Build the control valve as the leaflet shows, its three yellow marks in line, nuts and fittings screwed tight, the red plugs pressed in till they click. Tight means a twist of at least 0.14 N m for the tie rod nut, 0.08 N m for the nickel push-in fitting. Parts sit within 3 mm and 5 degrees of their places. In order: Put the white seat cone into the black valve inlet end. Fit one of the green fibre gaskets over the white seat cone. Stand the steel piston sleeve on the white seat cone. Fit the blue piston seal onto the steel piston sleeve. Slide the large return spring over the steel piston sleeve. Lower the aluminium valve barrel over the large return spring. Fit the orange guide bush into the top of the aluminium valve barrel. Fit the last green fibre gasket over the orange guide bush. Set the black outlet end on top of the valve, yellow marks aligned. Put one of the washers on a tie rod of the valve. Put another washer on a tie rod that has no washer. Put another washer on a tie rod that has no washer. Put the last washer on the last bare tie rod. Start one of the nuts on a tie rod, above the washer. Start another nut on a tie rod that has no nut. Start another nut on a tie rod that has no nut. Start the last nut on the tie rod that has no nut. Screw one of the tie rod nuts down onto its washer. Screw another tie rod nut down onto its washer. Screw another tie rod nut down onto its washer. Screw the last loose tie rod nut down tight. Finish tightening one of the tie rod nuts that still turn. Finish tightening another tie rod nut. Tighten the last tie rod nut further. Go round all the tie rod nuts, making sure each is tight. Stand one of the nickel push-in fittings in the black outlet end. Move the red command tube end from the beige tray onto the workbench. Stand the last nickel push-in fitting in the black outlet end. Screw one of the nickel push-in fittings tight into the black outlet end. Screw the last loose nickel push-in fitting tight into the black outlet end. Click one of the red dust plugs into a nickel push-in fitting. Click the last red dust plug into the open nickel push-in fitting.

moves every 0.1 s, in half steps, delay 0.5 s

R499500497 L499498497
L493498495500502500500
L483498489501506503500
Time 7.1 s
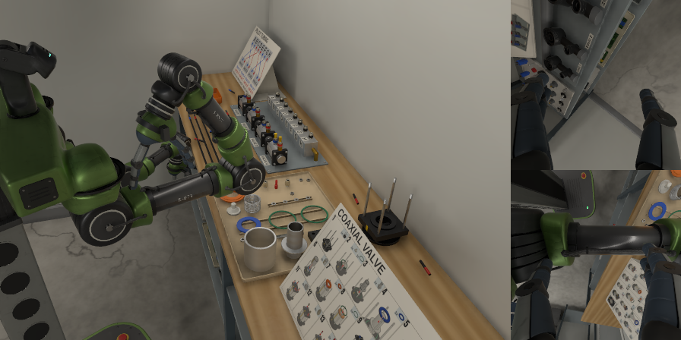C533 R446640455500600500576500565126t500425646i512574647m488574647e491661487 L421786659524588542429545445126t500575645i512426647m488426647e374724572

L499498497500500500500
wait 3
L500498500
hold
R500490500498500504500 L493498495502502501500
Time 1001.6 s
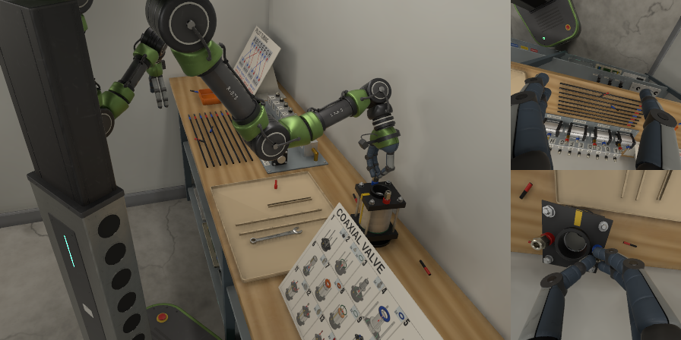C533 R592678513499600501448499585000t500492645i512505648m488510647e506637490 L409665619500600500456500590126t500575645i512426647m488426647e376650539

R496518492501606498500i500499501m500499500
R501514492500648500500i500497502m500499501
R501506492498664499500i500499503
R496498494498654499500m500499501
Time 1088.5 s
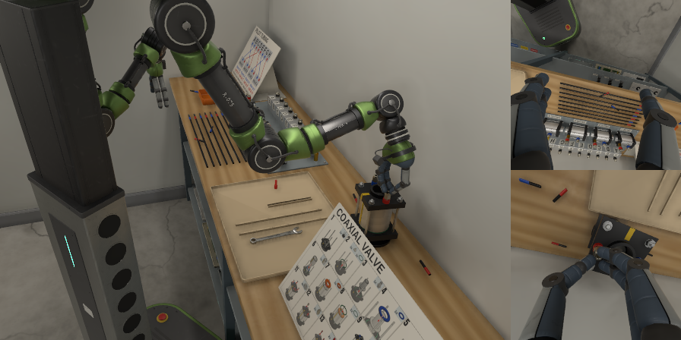C533 R595677491499600501436499577002t500491646i512510648m488510648e503640481 L410665619500600500456500590126t500575645i512426647m488426647e376650539

R498508499500450500500
R500516500499416502500
R500520500499458502500
R499518497500536500500
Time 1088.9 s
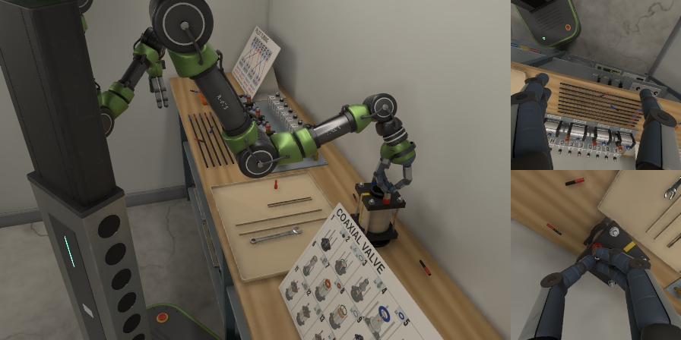C533 R595676491500600500417500555000t500491645i512508646m488507646e499642479 L409665619500600500456500590126t500575645i512426647m488426647e376650539

R498512493501610498500m500501501
R501508490500648500500i500500501
R499504491498664499500t500500501i500501502m500502502
R494500494496652499500i500502503m500502503
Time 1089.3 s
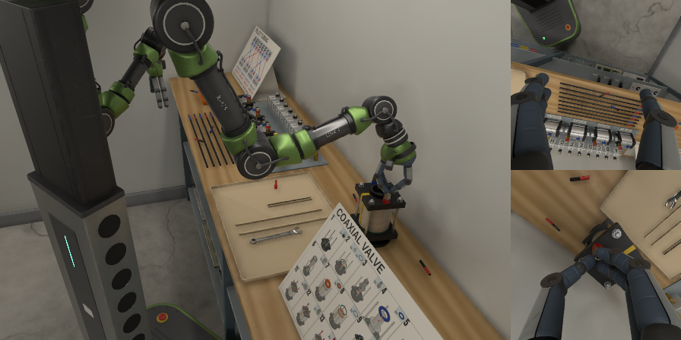C533 R595677492499600500408499540000t500491645i512508646m488508646e498643478 L409665619500600500456500590126t500575645i512426647m488426647e376650539

R494492498496572499500i500503504m500501502
R498486499496476499500t500501500i500505504m500499501
R504484499498398499500
R507486498501356498500i500503498m500497496
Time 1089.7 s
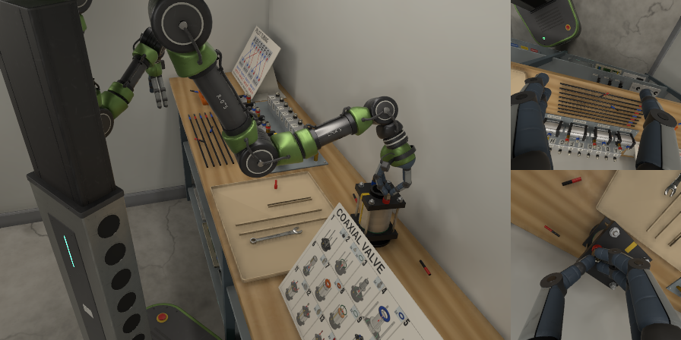C533 R595678491499600501425498566000t500491645i512507646m488508646e501641480 L409665619500600500456500590126t500575645i512426647m488426647e376650539

R506498500501340498500t500500499i500507498
R501510503499352496500i500501497m500499498
R497518503499432496500i500498499m500501501
R494520498499528496500
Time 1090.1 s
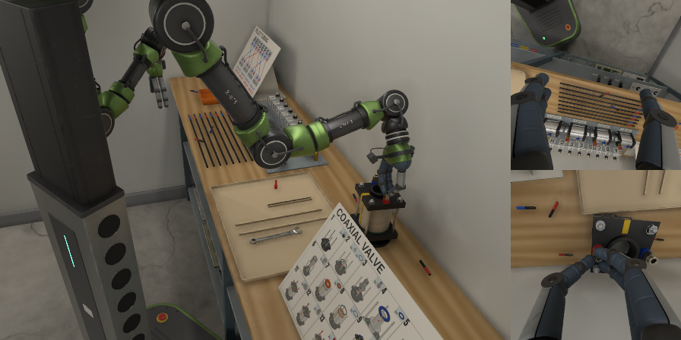C533 R595678491499600501466499594001t500490646i512507648m488510649e507637483 L410665619500600500456500590126t500575645i512426647m488426647e376650539

R496514494499606497500m500504503
R499506491498646499500i500497500m500505503
R497504490498664499500t500501500i500497501m500507504
R494500494498654499500t500502500m500509504
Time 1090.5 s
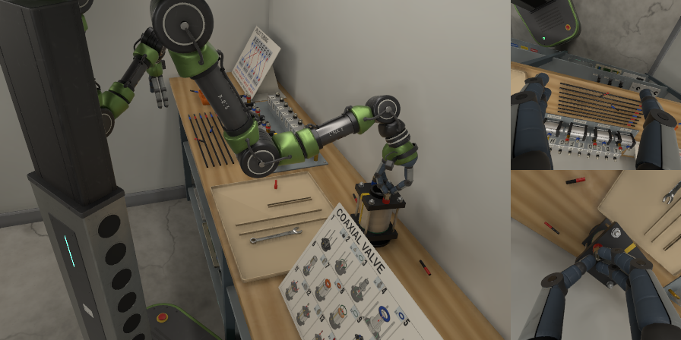C533 R596677491498600501410498543001t500491645i512512647m488507645e499642478 L409665619500600500456500590126t500575645i512426647m488426647e376650539

R495494496496572499500i500497502m500510505
R498486499496476499500t500503500m500509503
R504484499498396499500i500501501m500502500
R509484499500356500500i500502499m500495497
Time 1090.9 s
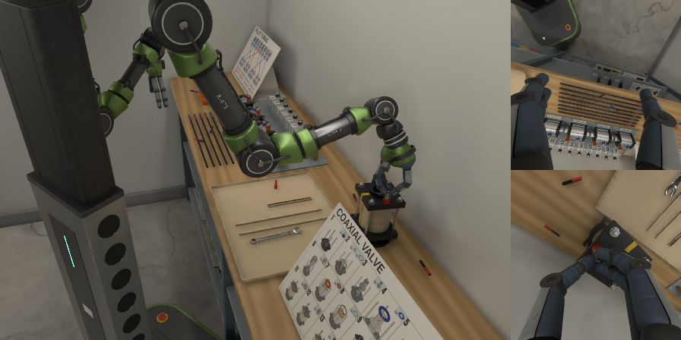C533 R595678491499600501425499566000t500490645i512508646m488506646e501641480 L409665619500600500456500590126t500575645i512426647m488426647e376650539

R506496500501342498500t500499500i500506499m500493497
R504510501499352496500t500498500i500508499m500494498
R497520501499434496500i500503498
R494522498499528496500i500498499m500498499
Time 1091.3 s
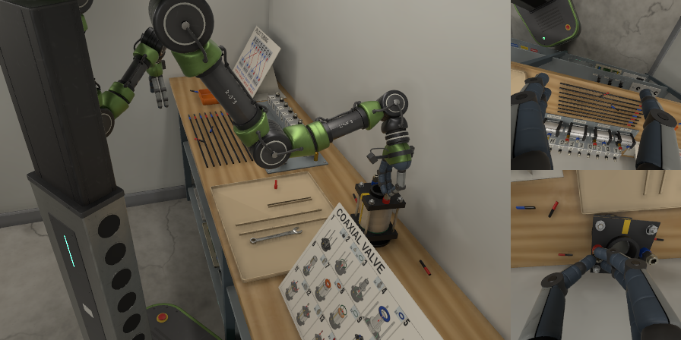C533 R595678491500600501466499594002t500492646i512506648m488515650e507638483 L409665619500600500456500590126t500575645i512426647m488426647e376650539

R496512494499608497500i500495499m500498499
R497506490498646499500i500493500m500498499
R496502492498664499500i500492501
R494498494496652499500t500501499i500491500m500498500
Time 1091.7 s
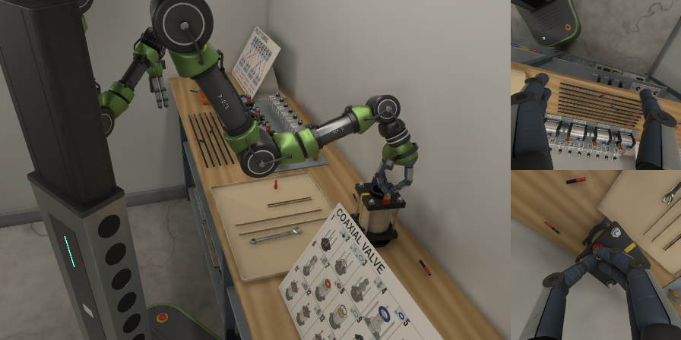C533 R596677491498600501410498543001t500492646i512511647m488510647e500642478 L409665619500600500456500590126t500575645i512426647m488426647e376650539

R495492496496572499500t500502499i500491500
R498486499496476499500t500504498i500493499m500498500
R505482498498398499500t500504498i500496498m500497500
R508484496500358500500
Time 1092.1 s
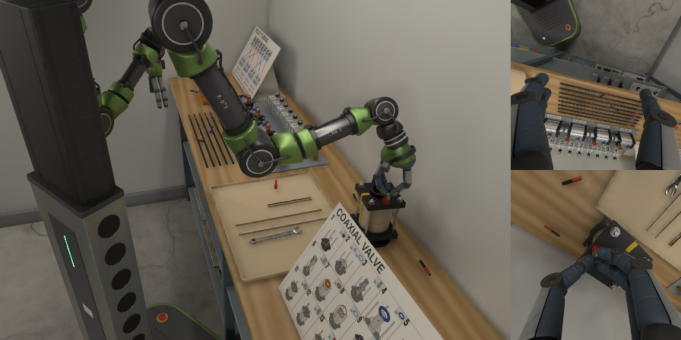C533 R595679491499600501425498566002t500490646i512510646m488508646e501641480 L409665619500600500456500590126t500575645i512426647m488426647e376650539

R508496496499342497500t500498501i500509499m500501500
R504510501499352496500i500509499
R499520502499432496500i500509499
R494522498499528497500t500499501i500500499m500502500
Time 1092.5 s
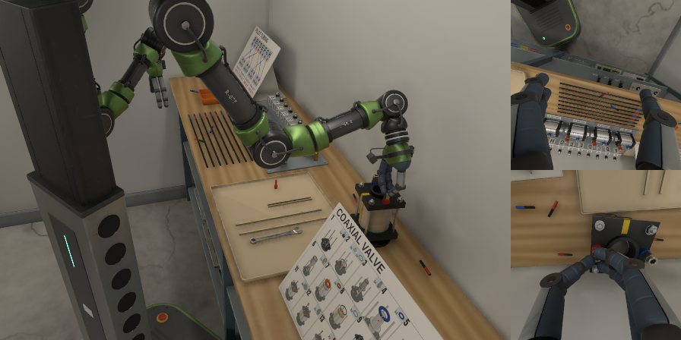C533 R595678491500600501465499594000t500491645i512505648m488508647e507638483 L409665619500600500456500590126t500575645i512426647m488426647e376650539

R496514494501606498500i500495499m500503500
R498506489500648500500i500493500m500505502
R495500490498664499500t500501499i500490499m500507503
R492496493496654499500t500503499i500489499m500507504
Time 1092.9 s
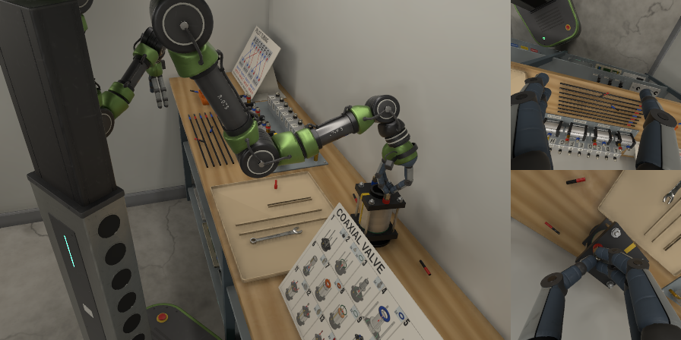C533 R596677491498600501410498543000t500492645i512511647m488506646e499642478 L409665619500600500456500590126t500575645i512426647m488426647e376650539

R494490498496572499500t500504498i500488498m500506504
R498484499496476499500t500505498i500487496
R504482499498398499500t500505498i500487494m500501502
R510484497498356499500i500493495m500496499
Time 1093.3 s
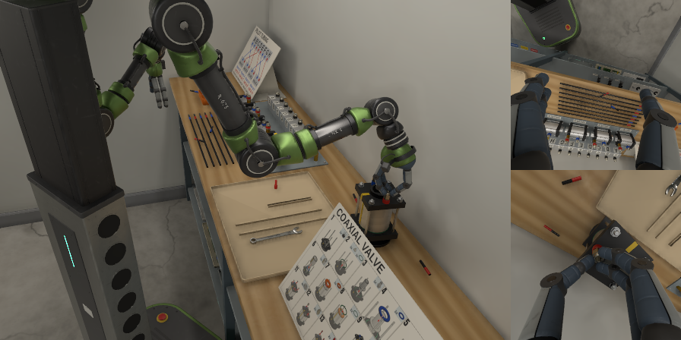C533 R595679491499600502425498566003t500489646i512512647m488507645e501641480 L409665619500600500456500590126t500575645i512426647m488426647e376650539

R509496499499342497500t500498501i500507500m500495497
R504512501499352497500
R497520503499432496500i500505501
R492522499499528496500i500503501m500499499
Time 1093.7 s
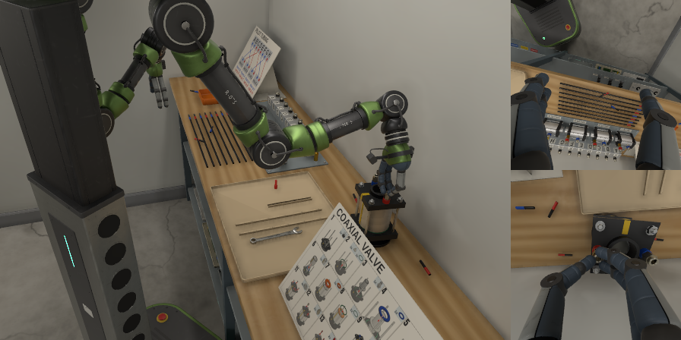C533 R594678491500600501466499594001t500492645i512507648m488512649e507638482 L409665619500600500456500590126t500575645i512426647m488426647e376650539

R494520494501606498500i500503502
R499514491500648500500i500506504
R498506493500664500500t500499500i500509505m500499500
R493500496498654499500i500510505m500497500
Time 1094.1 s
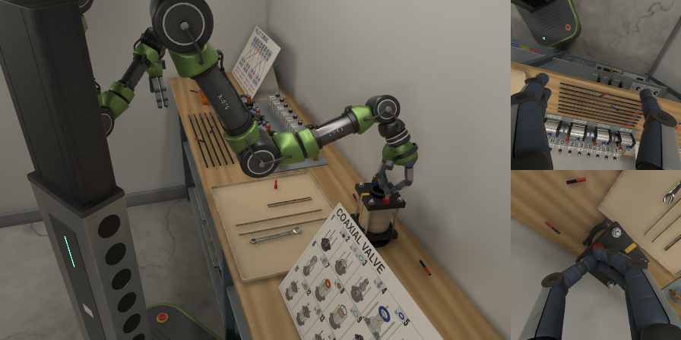C533 R596677491498600501410498543000t500492645i512506646m488509647e500642478 L409665619500600500456500590126t500575645i512426647m488426647e376650539

R494488498496572499500t500499501i500512505m500496500
R497476501496476499500i500513505m500496500
R502474501498398499500
R503480491498358499500t500501500i500495498m500501500
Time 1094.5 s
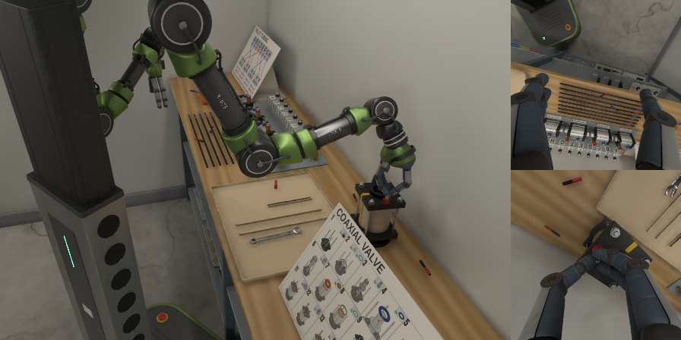C533 R595678491500600501418499558000t500491645i512505645m488509646e501641480 L409665619500600500456500590126t500575645i512426647m488426647e376650539

R491486459498344499500
R480492428499346497500t500501499i500492497
R475498430499382496500
R477504450
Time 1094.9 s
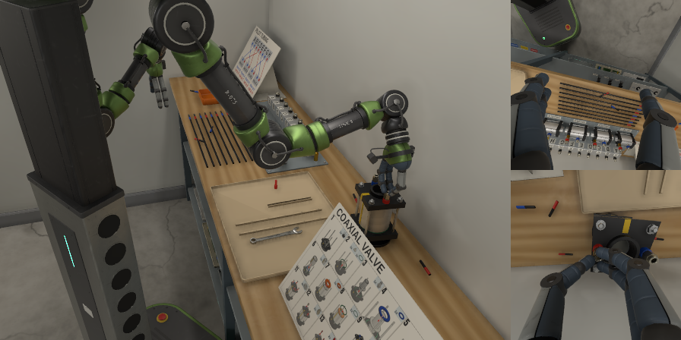C533 R595677491500600501466499594003t500490646i512512649m488507647e507638483 L410665619500600500456500590126t500575645i512426647m488426647e376650539

hold
hold
R496500499500496500500
R496498499
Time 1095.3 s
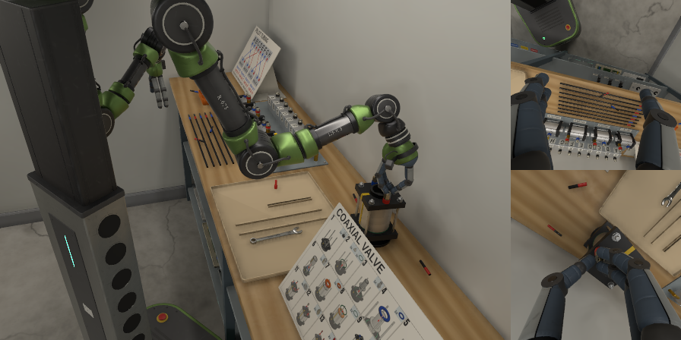C533 R594675487498600501410498543000t500491646i512509647m488507647e498643477 L409665619500600500456500590126t500575645i512426647m488426647e376650539

hold
hold
hold
hold
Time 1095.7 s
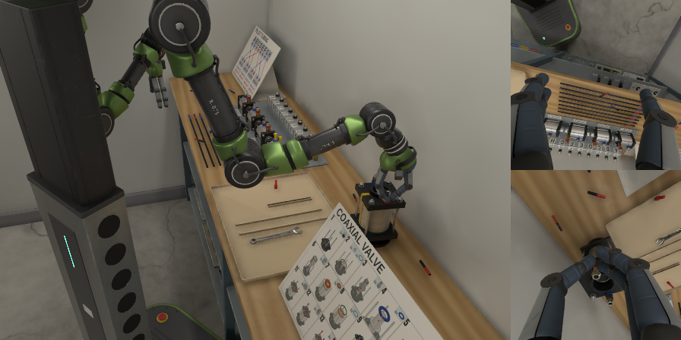C533 R592676481500600500401500515000t500491645i512508647m488508647e492645473 L409665619500600500456500590126t500575645i512426647m488426647e376650539

hold
R511498542
R522496577500502500500
R524496578
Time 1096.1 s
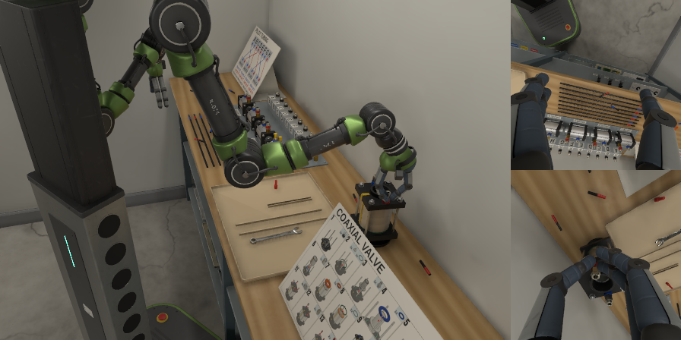C533 R592676481500600500401500513000t500491645i512508647m488508647e492645473 L409665619500600500456500590126t500575645i512426647m488426647e376650539

R514498551
R506500521
R498506506501500498500
R498512499
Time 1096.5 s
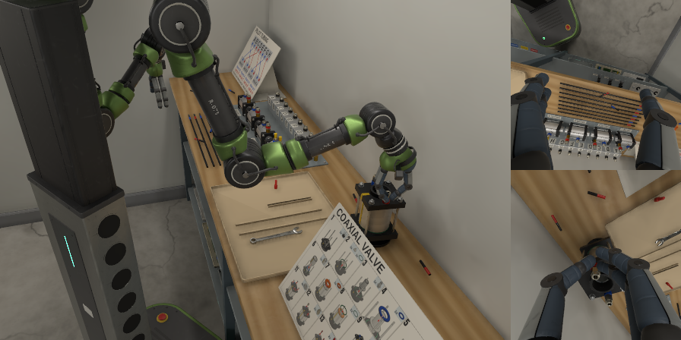C533 R592676482500600500401500514000t500491645i512508647m488508647e493645473 L409665619500600500456500590126t500575645i512426647m488426647e376650539

R496520499501508498500
R501520498500548500500
R504516495500596500500
R503508492500636500500m500500499
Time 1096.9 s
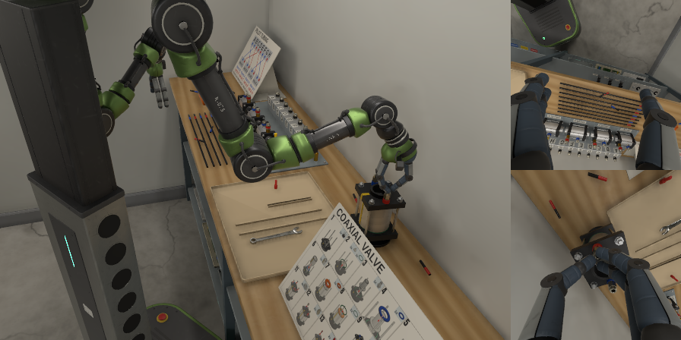C533 R595676492499600500401499514000t500491645i512508647m488508647e497643477 L410665619500600500456500590126t500575645i512426647m488426647e376650539

R501506492498658499500
R498502493498666499500t500500501m500498499
R495498496496652499500i500503501m500497499
R496490499496570499500i500504502m500495500
